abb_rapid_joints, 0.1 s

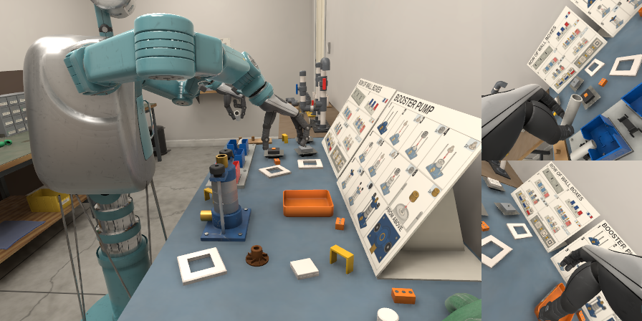R joints 111 61 -110 120 55 -62 69, 517 -262 153, 0 0 -100, 100 0 0, 85, tips 15 -3 124, 21 97 125, 4 96 125. L joints 63 38 -56 130 31 -102 52, 480 151 164, 12 14 -98, -98 20 -9, 6, tips 16 -31 124, 16 -60 126, 6 -45 63. Torso joints 276. Base. Camera 241 -1037 382, 19 93 -31, 97 -22 -7
T_ROB_R: MoveAbsJ [110.8,61.4,-109.8,120.0,55.4,-62.0,69.3], vmax, fine, tool0;
T_ROB_R: g_MoveTo 84.9;
T_ROB_R: Set_thumb [15.5,-3.5,124.2];
T_ROB_R: Set_index [21.2,96.6,125.3];
T_ROB_R: Set_middle [4.1,96.3,125.4];
T_ROB_L: MoveAbsJ [63.3,37.9,-56.3,130.4,30.9,-101.5,52.4], vmax, fine, tool0;
T_ROB_L: g_MoveTo 6.4;
T_ROB_L: Set_thumb [15.9,-30.9,124.1];
T_ROB_L: Set_index [16.4,-59.9,125.7];
T_ROB_L: Set_middle [6.2,-44.6,62.8];
Set_torso [276.1];
Set_base [0.0,0.0,0.0];

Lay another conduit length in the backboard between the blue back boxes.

T_ROB_R: g_MoveTo 85.0;
T_ROB_R: Set_thumb [15.5,-3.3,124.3];
T_ROB_R: Set_index [21.2,97.0,125.2];
T_ROB_R: Set_middle [4.2,96.5,125.4];
T_ROB_L: MoveAbsJ [65.3,30.3,-65.9,129.1,23.3,-109.2,51.3], vmax, fine, tool0;
T_ROB_L: g_MoveTo 0.0;
T_ROB_L: Set_thumb [17.8,-46.9,119.1];
T_ROB_L: Set_index [18.6,-43.4,119.8];
T_ROB_L: Set_middle [6.2,-44.7,62.7];
Set_base [-0.1,-0.2,0.0];
